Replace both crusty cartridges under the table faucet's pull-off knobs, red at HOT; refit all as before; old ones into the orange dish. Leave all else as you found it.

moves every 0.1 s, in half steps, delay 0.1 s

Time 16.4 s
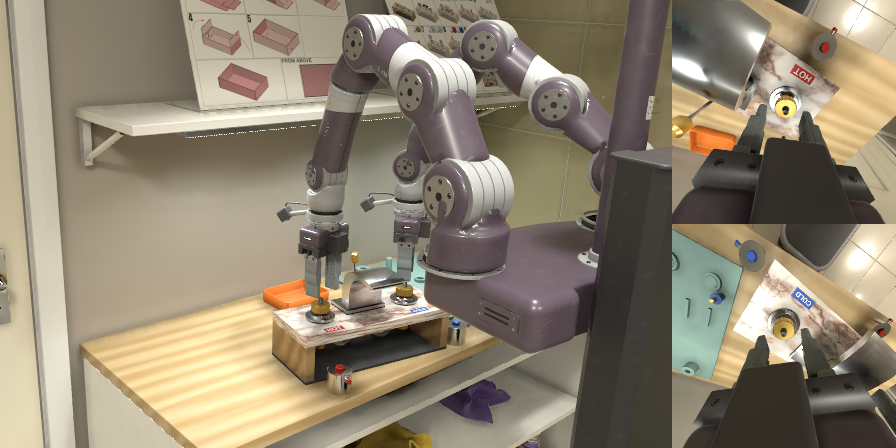C517 R543632605501600500481500402047e571514589 L499631579500600500439500421047e518513553

hold
hold
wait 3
R504522498500502503500 L501506498
R505542497 L500516497
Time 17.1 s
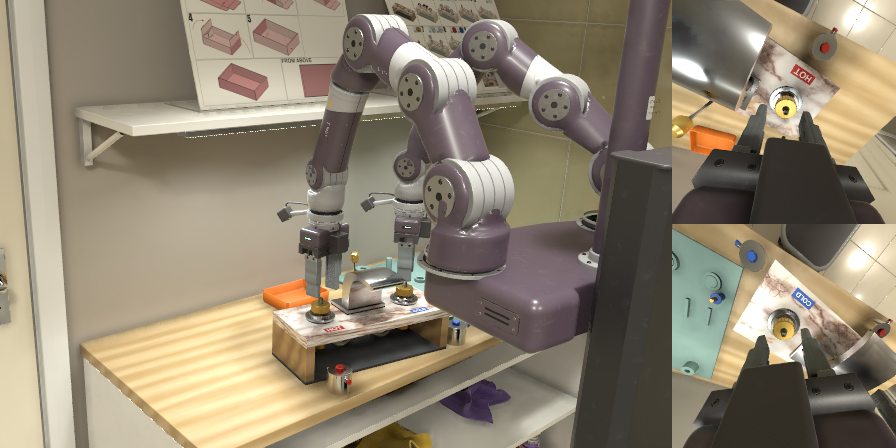C517 R543632605501600500482500402047e571513589 L499631579500600500439500421047e518513553

R504544498 L498526496
R503534500 L498532496
R503518500 L500532497
L503524497
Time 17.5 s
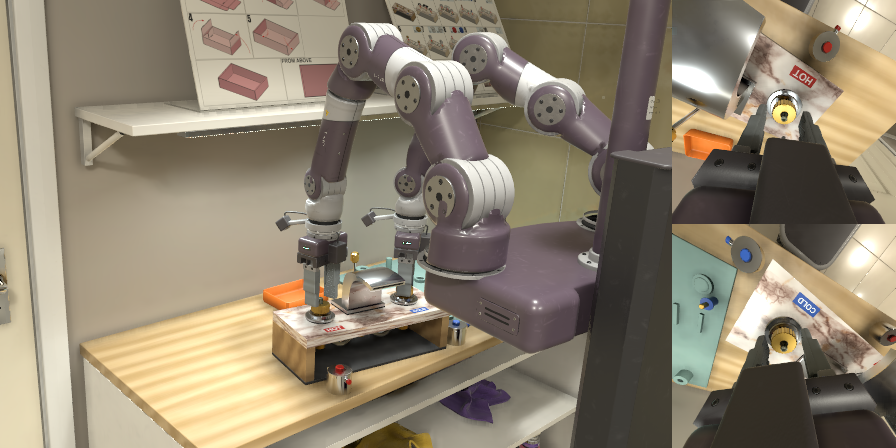C517 R543641605500600500481500402047e568520591 L498637579500600500439500421047e516517555

L504512498
L503502500
hold
R501498498500500500460 L501498498500500500460
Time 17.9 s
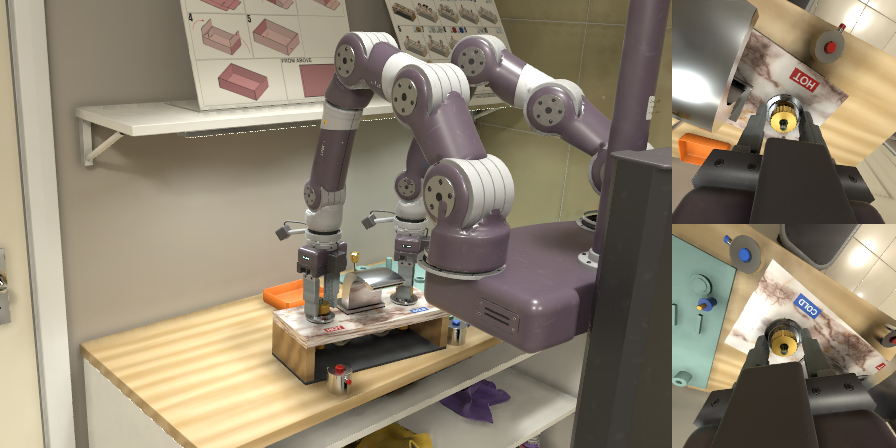C517 R543641605500600500481500402047e567520591 L498641579500600500439500421047e515520556

R501498498500500500460 L501498498500500500460
R501498498500500500464 L503498500500500500460
L503498500500500500490
L503498500500500500490
L503498500500500500490
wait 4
R501498498500456500500 L503498500500456500500
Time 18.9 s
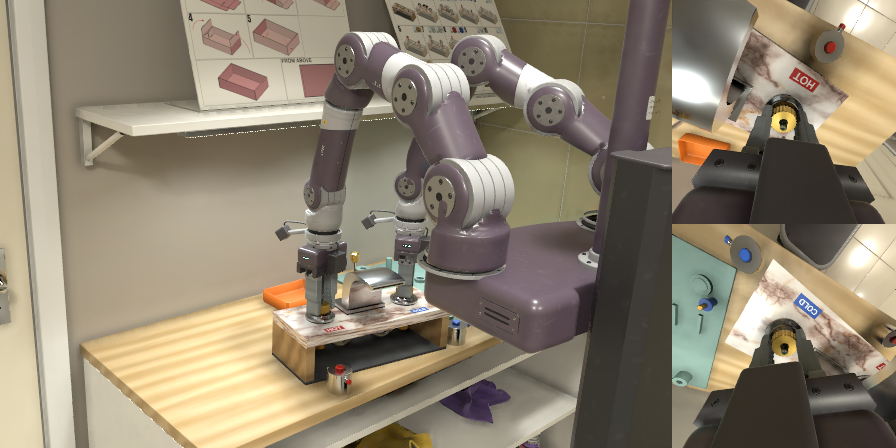C517 R543641605500600500481500402034e567520591 L498641579500600500439500421034e515520556

R501498498500410500500 L503498500500410500500
R501498498500394500500 L501498498500392500500
R503498497500392500500 L501498498499394502500
R503498497500392500500 L501498498499394502500
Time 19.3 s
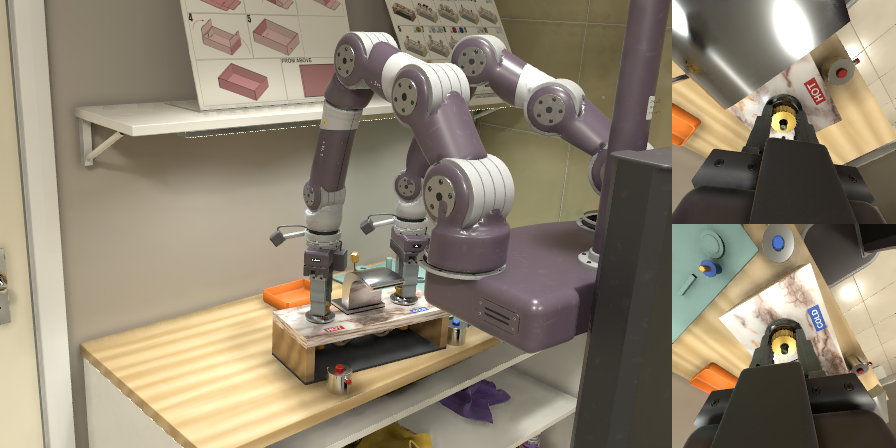C517 R543641605500600500533500406034e567520591 L498641579500600500488500401034e514520556

R503498497500394500500 L501498498499394502500
R503498497500394500500 L501498498499394502500
R503498497500394500500 L503498497499394502500
R504498495500394500500 L503498497499392502500
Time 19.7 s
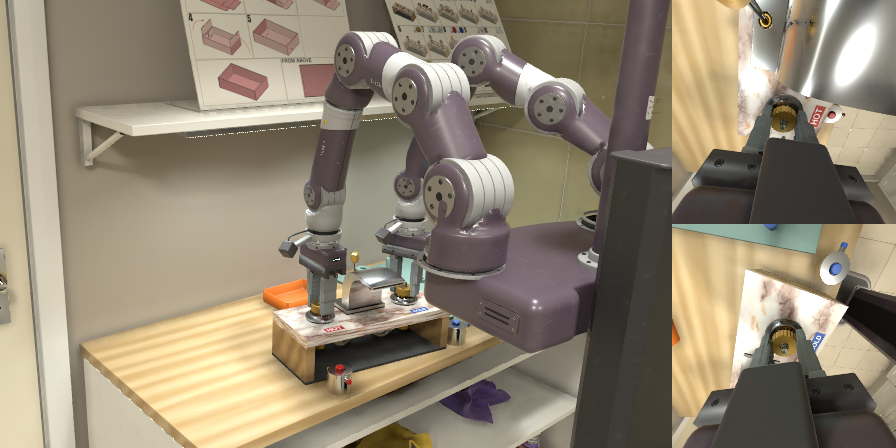C517 R543641606500600500591500459034e567520591 L498641579500600500563500423034e515520556

R504498495500392500500 L503498497499392502500
R504498495500392500500 L503498497499394502500
R504498495500394500500 L503498497499394502500
R504498495500394500500 L503498497499394502500
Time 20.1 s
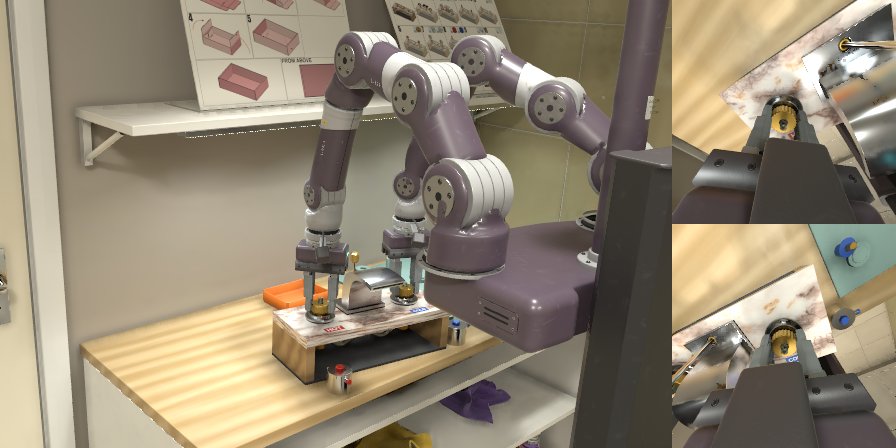C517 R543641606500600500592500539034e568520591 L498641579500600500600500493034e515520556

R505498497500394500500 L503498497499394502500
R505498497500394500500 L504498495499394502500
R505498497500392500500 L504498495499392502500
R505498497500392500500 L504498495497392500500
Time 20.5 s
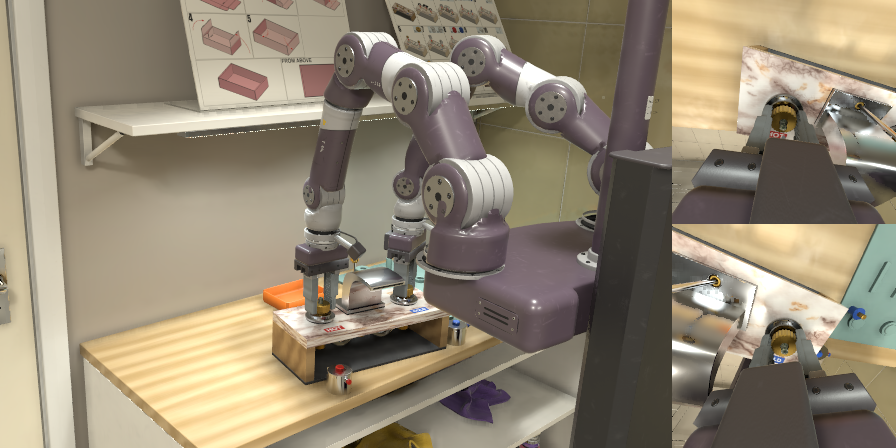C517 R543641605500600500536500593034e568520591 L498641579500600500574500567034e515520556

R505498497500394500500 L505498497497394500500
R507498498500394500500 L505498497497394500500
R507498498500394500500 L504498498497394500500
R506498500500394500500 L504498498497394500500
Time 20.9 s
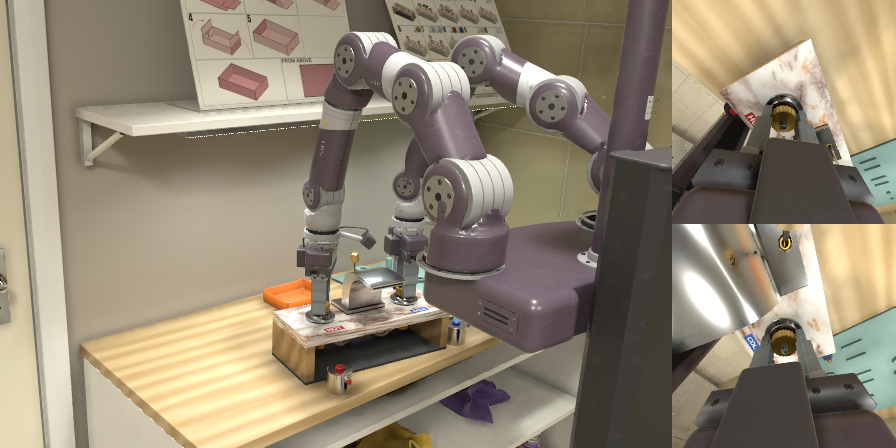C517 R543641605500600500456500590034e568520591 L498641579500600501501499600034e515520555

R506498500500392500500 L504498498497394500500
R506498500500392500500 L504498498497394500500
R506498500500394500500 L504498498497394500500
R504498501500394500500 L504498498498392499500
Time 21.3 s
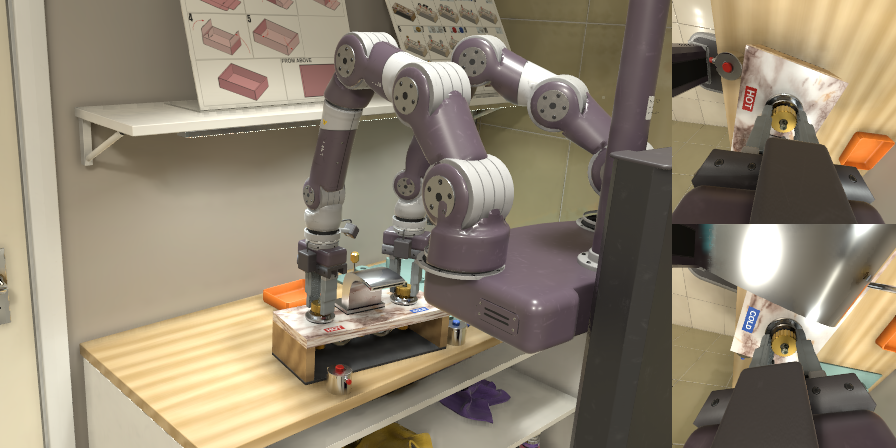C517 R543641605500600500405500530034e568520591 L498641579500600500429500570034e515520555

R503498500500394500500 L504498498500392500500
R503498500500394500500 L504498498500394500500
R503498500500408500510 L503498500498408499510
R503498500500484500500 L503498500498482499500
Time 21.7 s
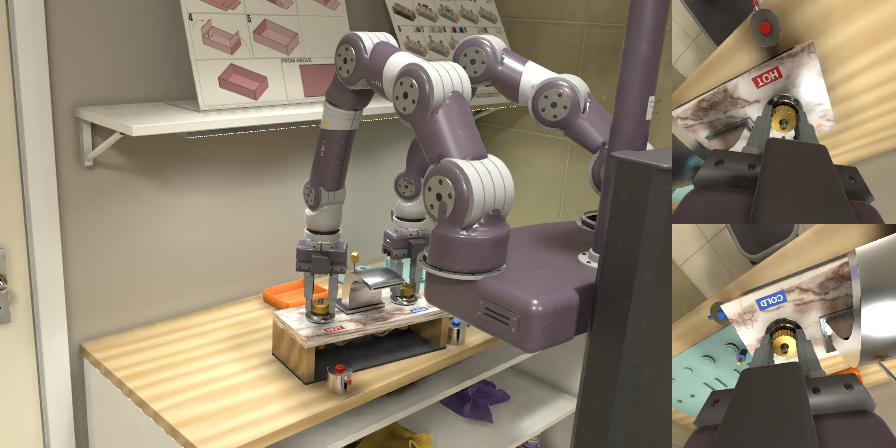C517 R543641605500600500413500452034e568520591 L498640579500600501400500496034e515520555

R503498500500564500500 L503498500500564500500
R503500500500600500500 L503498500503600500500
R503500500500606500500 L503498500501606498500
R501498498500606500500 L501498498500608500500
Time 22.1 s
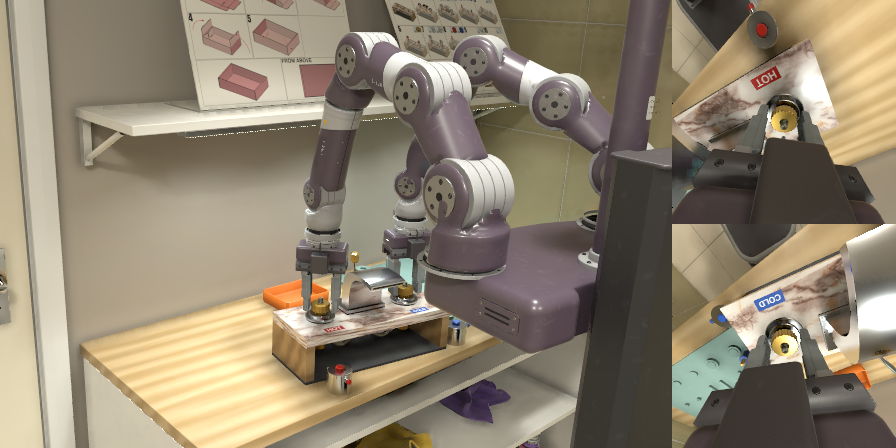C517 R543641605500600500403500476044e568521591 L498640579500600500402500522044e515520555

R501498498500608500500 L501498498500608500500
R503498497500608500500 L503498500501606498500
R503498500500606500500 L503498500501606498500
R503498500500606500500 L501498498500606500500
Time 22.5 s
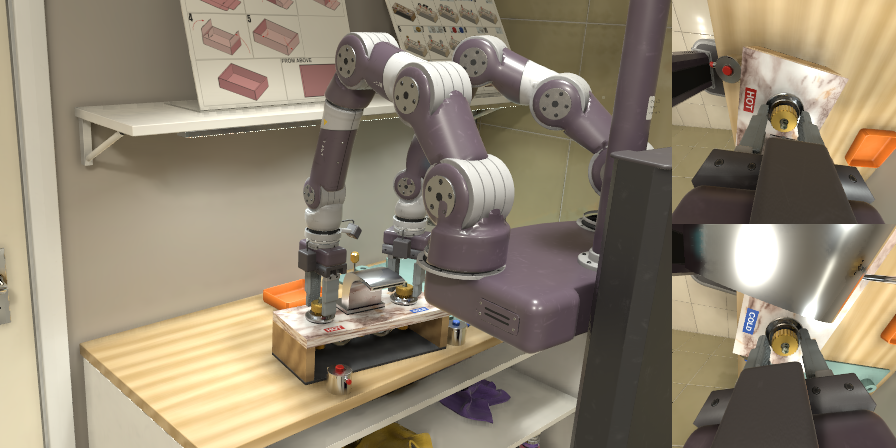C517 R543641605500600500416500554044e568521591 L498640579500600500449500586044e515520555

R501498498500606500500 L501498498500606500500
R501498498500606500500 L501498498501606498500
R503498500500606500500 L501498498501606498500
R503498500500606500500 L503498500500606500500
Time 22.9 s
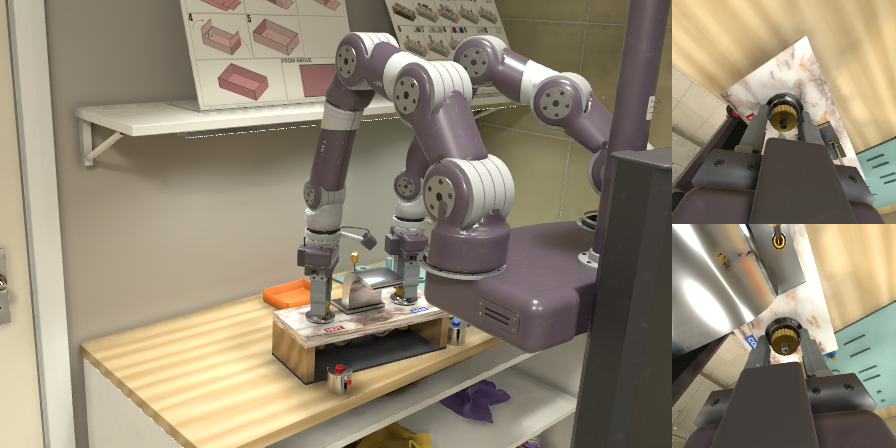C517 R543641605500600500481500598044e568521591 L498640579500600500527500596044e515520555

R501498498500606500500 L503498500500608500500
R503500497500606500500 L501498498500606500500
R504500498500608500500 L501498498501606498500
R503498500500608500500 L503498500501606498500
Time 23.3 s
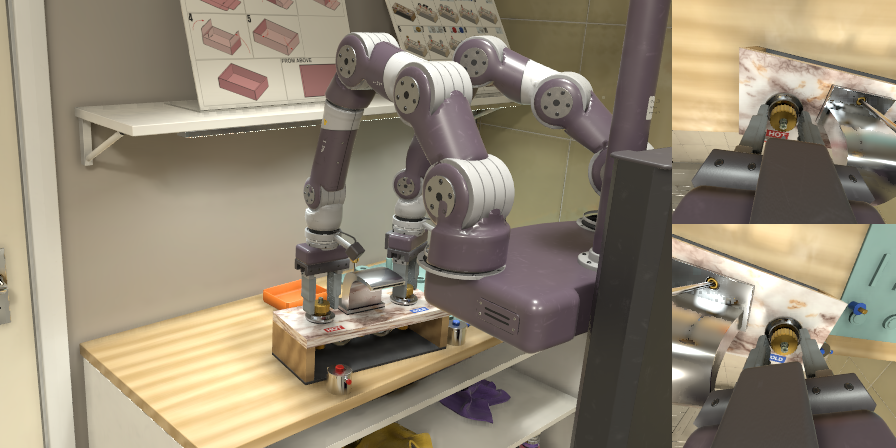C517 R543641605501600500558500581044e568521591 L498640579500600500589500546044e515520555

R501498498500606500500 L503498500500606500500
R501498498500606500500 L501498498500606500500
R501498498500606500500 L501498498500606500500
R501498498502606501500 L501498498503608500500
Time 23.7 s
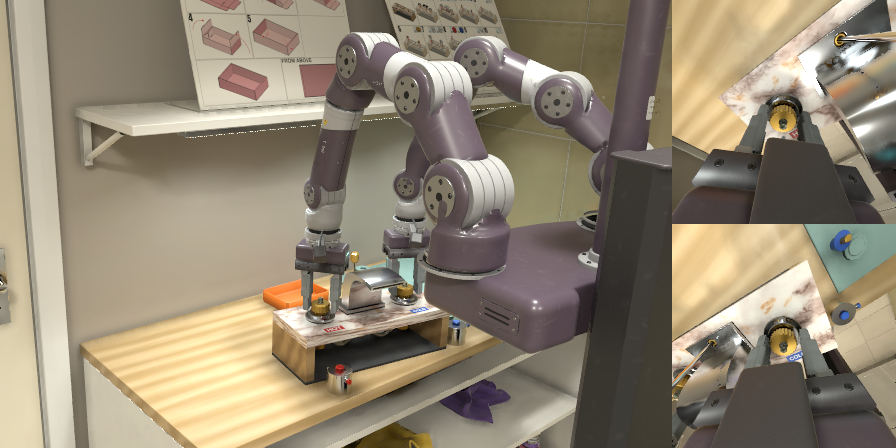C517 R543641605501600500599499513044e568521591 L498640579500600500595500468044e515520555

R503498500502606501500 L503498500501608498500
R503498500500606500500e503500500 L503498500500606500500e496498507
R501498498500606500500 L503498500502606501500
R501498498500606500500 L501498498501606498500
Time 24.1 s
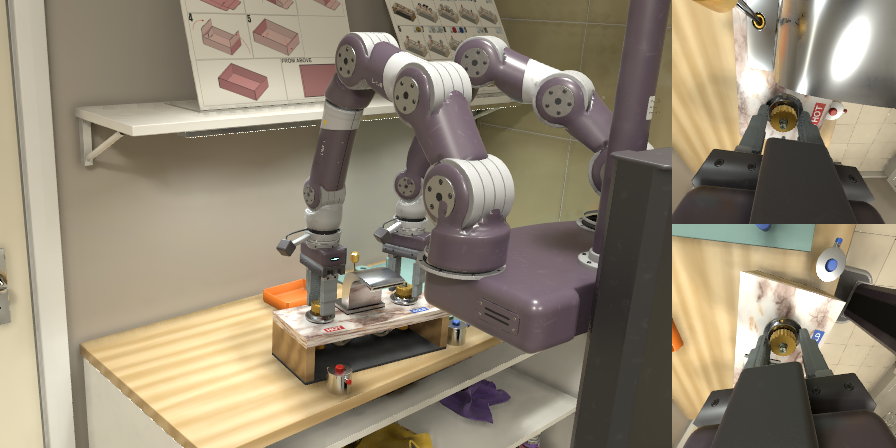C517 R543641605500600500578500437044e569521591 L498640579500600500541500409044e515520556

R501498498500606500500 L503498497501606498500
R503498500502606501500 L501498498500606500500
R503500500502600501500 L503498500500600500500
R501500498500562500500 L503498500501562498500
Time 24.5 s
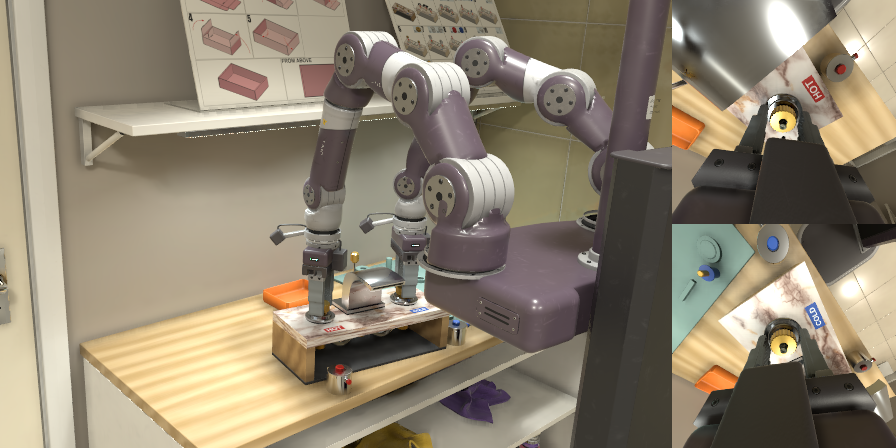C517 R543641605500600500508500400044e569521590 L498640579500600500462500407044e515520556

R501498498500522500500
L501498498502502501500
R503498500
hold
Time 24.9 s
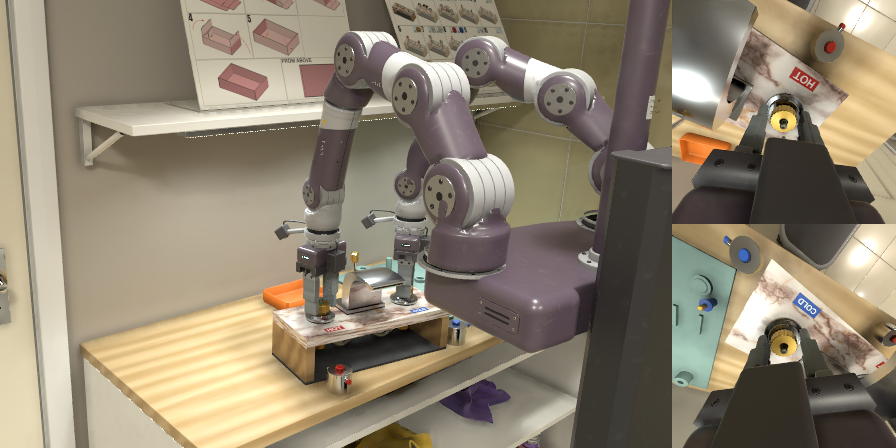C517 R543641605500600500480500402044e569521590 L498640579500600500438501421044e515520556

hold
hold
R501498498500454500460 L503498500500454500460
R501498498500408500460 L501498498499410502460
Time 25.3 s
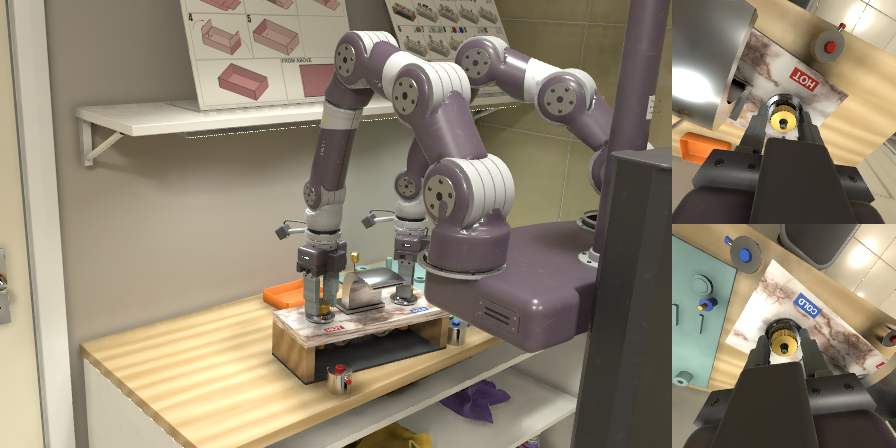C517 R543641605500600500485500401044e569521590 L498640579500600501442501418042e515520556

R501498498500394500461 L501498498499396502465
R503498497500394500500 L501498498499394502500
R503498497500394500500 L501498498499392502500
R503498497500394500500 L501498498499392502500
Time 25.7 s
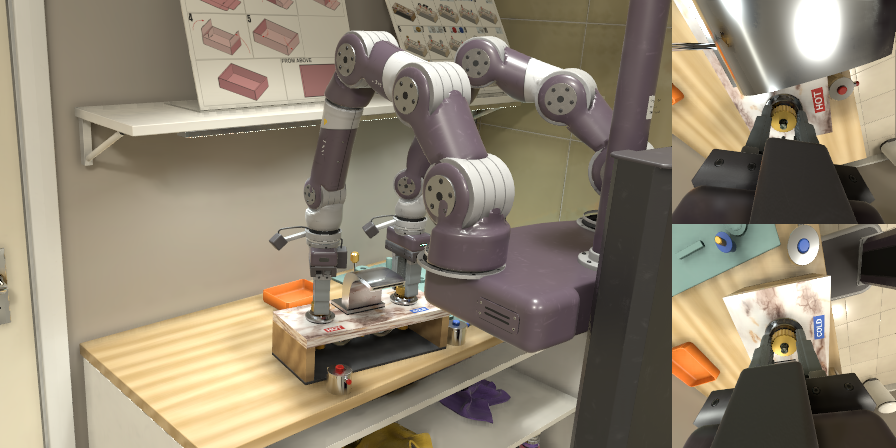C517 R543641605500600500560500420034e569521590 L498640579500600501518501402035e515520556

R503498497500394500500 L503498497497394500500
R503498497500394500500 L503498497497394500500
R503498497500392500500 L503498497497394500500
R503498497500392500500 L503498497498394499500
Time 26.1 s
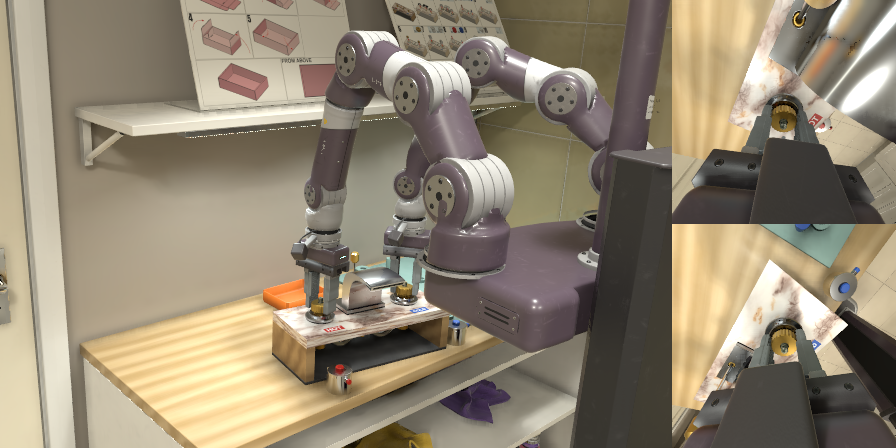C517 R543641605500600500599500489034e569521590 L498640579499600500584501445035e515520555

R504498495500394500500 L503498497498394499500
R504498495500394500500 L503498497498392499500
R505498497500394500500 L503498497498392499500
R505498497500394500500 L503498497498394499500
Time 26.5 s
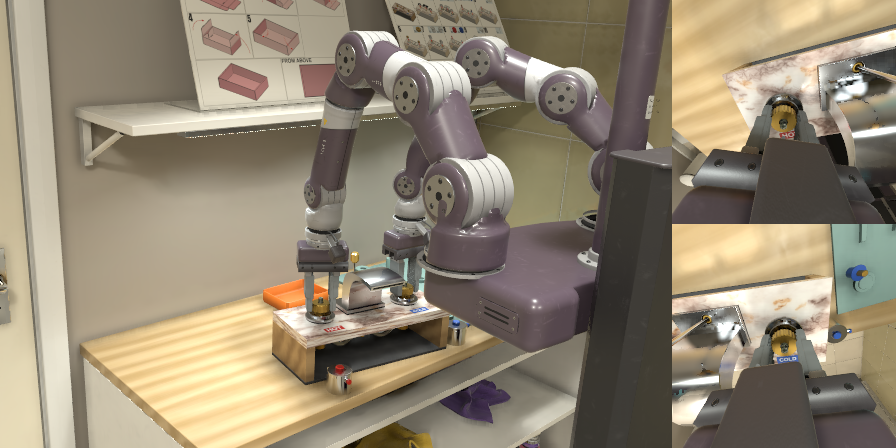C517 R543641605500600500576500564034e569521590 L498640579500600500597500523035e515520555

R505498497498392499500 L503498497498394499500
R505498497498392499500 L503498497497392500500
R504498498500394500500 L504498498499392502500
R504498498500394500500 L504498498499394502500
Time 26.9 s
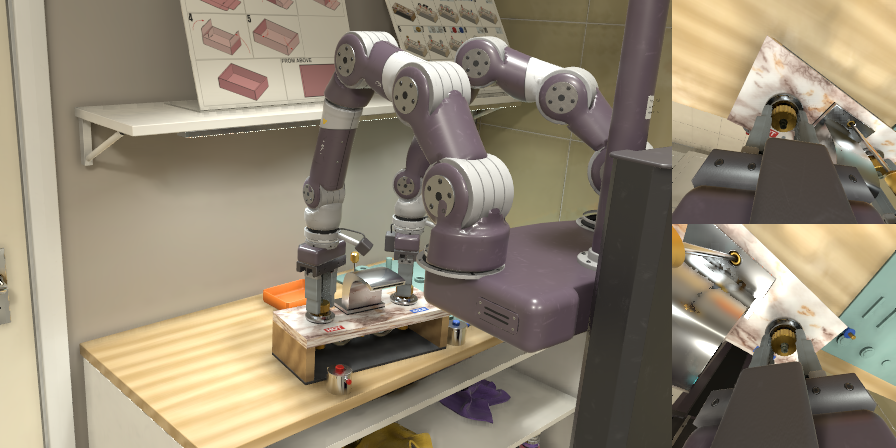C517 R543641605500600500505500600034e569521590 L498640579500600500550500587035e515520555

R504498498500394500500 L504498498499394502500
R504498498500394500500 L504498498499394502500
R504498498500394500500 L504498498497394500500
R504498498500392500500 L504498498497394500500
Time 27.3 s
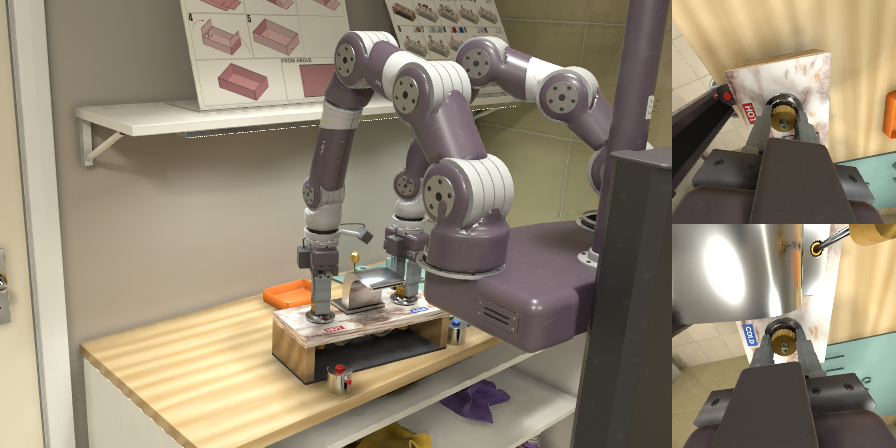C517 R543641605500600500432500573034e569521590 L498640579500600501471499596035e515520555

R504498498500392500500 L504498498497394500500
R504498498500394500500 L504498498497394500500
R504498498500394500500 L504498498497394500500
R504498498500394500500 L504498498497394500500
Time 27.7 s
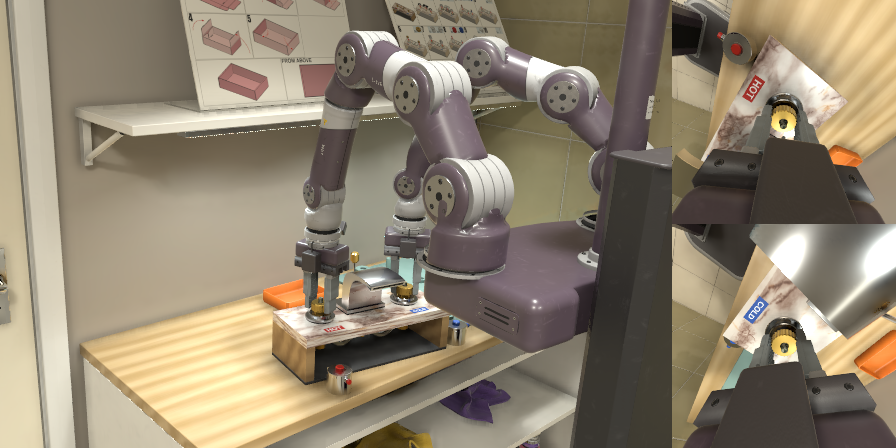C517 R543641605500600500400500500034e570521590 L498640579500600501411500545035e515520555

R504498498500394500500 L504498498498392499500
R504498498500408500510 L503498500498408499510
R504498498500482500500 L503498500498484499500
R503498500500564500500 L503498500500564500500
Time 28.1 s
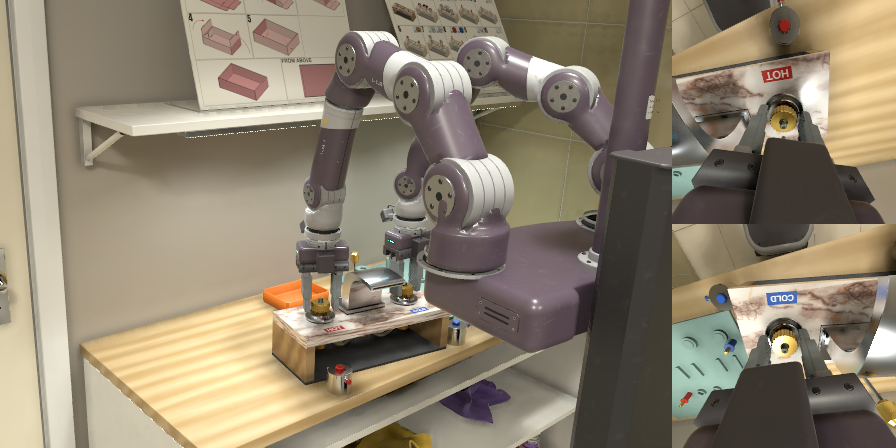C517 R543641605500600500422500438044e570521590 L498640579500600500402500480045e515520555

R500498500500600500500 L503498500501600498500
R500500500500606500500 L501498498501606498500
R501500498500608500500e493498505 L501498498501606498500e500502497
R503498500500608500500 L501498498500606500500
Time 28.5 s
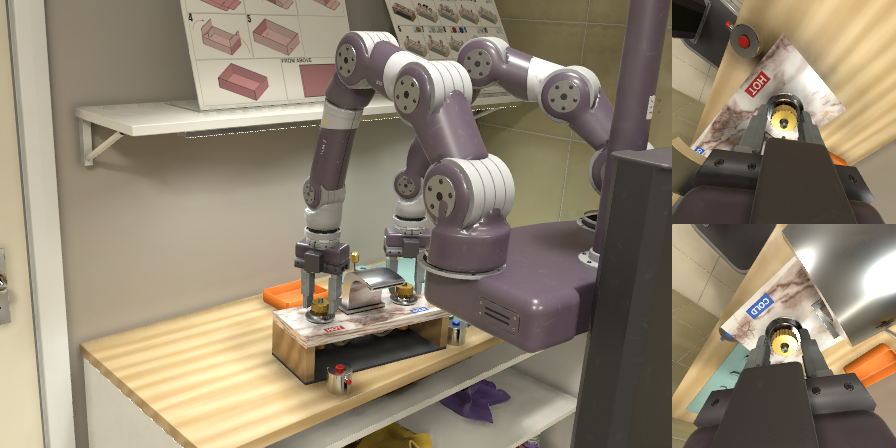C517 R543641605500600500400500506044e570521590 L498640579500600500413500550045e515520555

R503498500502606501500 L503498500500606500500
R503500500502606501500 L504500498501606498500
R501498498500606500500 L501498498501608498500
R501498498500606500500 L501498498500608500500
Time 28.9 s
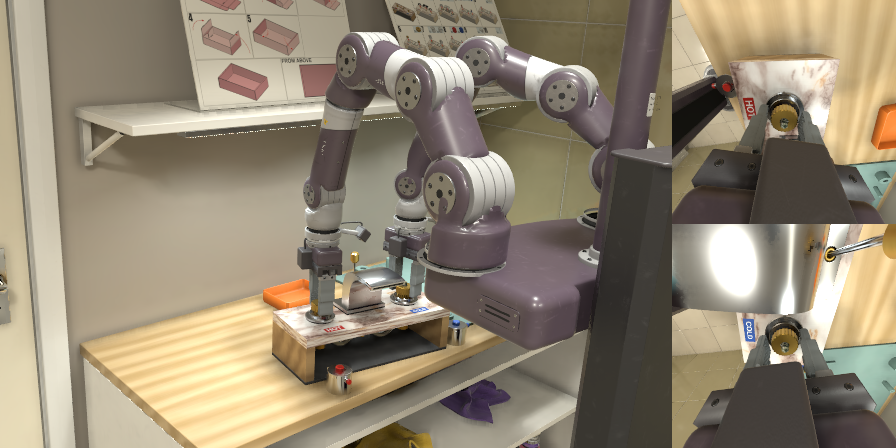C517 R543641605500600501436500577044e569521590 L498640579501600500477500597045e515520555

R501498498500606500500 L503498500500606500500
R503498500500606500500 L503498500501606498500
R504498498500606500500 L501498498501606498500
R501498498500608500500 L501498498500606500500
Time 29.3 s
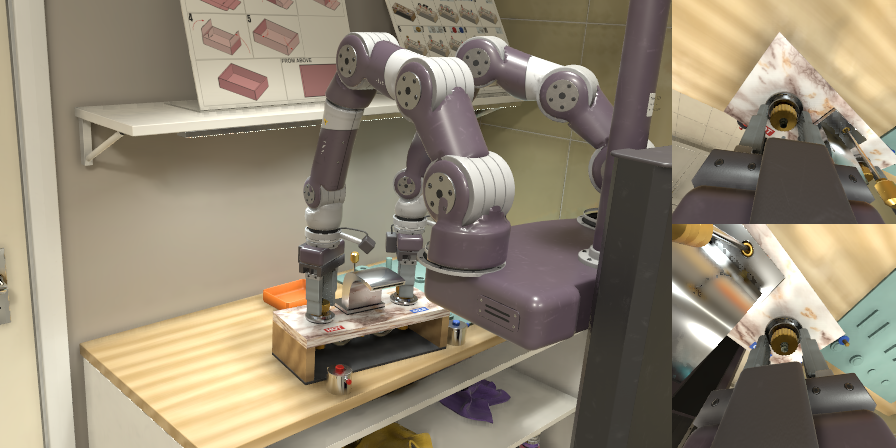C517 R543641605500600500511500599044e569521590 L498640579500600500555500583045e515520555

R501498498500608500500 L501498498500606500500
R503498500500606500500 L503498500501606498500
R503498500499606502500 L503498500501606498500
R501498498499606502500 L501498498502606501500
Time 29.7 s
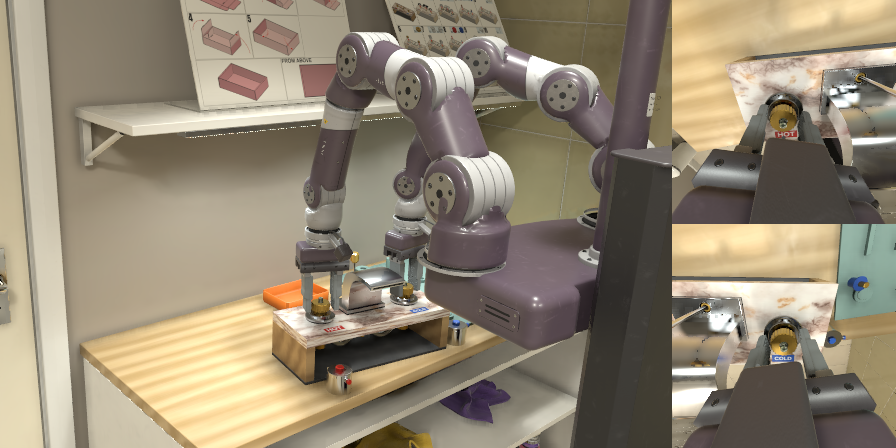C517 R543641605501600500580499560044e569521590 L498640579500600500598500518045e515520555

R501498498500606500500 L501498498502606501500
R501498498500606500500 L503498500500606500500
R501498498500606500500 L503498500500608500500
R503498500500606500500 L501498498500608500500
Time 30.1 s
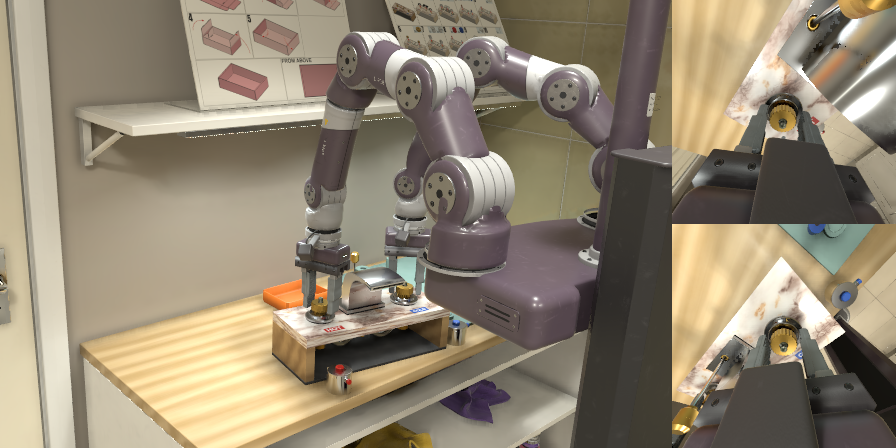C517 R543641605500600499599500483044e569521590 L498640579500600500581500441045e516520555

R503498500500606500500 L501498498501606498500
R503500500500606500500 L501498498501606498500
R501500498500606500500 L501498498500606500500
R503498497500606500500 L503498500500606500500
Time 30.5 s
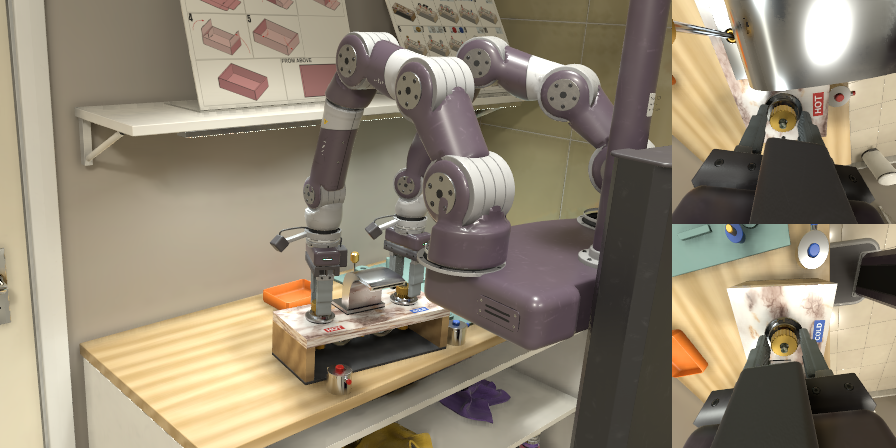C517 R543641605500600499556499417044e570521590 L498640579500600500512500401045e515520555

R503498497500606500500 L503498500501606498500
R503498500500600500500 L503498500503600500500
R503498500500562500500 L501498498502562501500
hold
